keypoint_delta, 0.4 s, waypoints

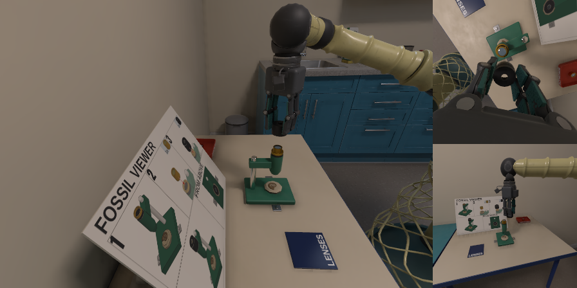R 165 238 531, 1 100 0, -73 1 69, 39. Camera 456, -2 49 87, 100 4 0

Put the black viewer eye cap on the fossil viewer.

R490520468492500506505500491
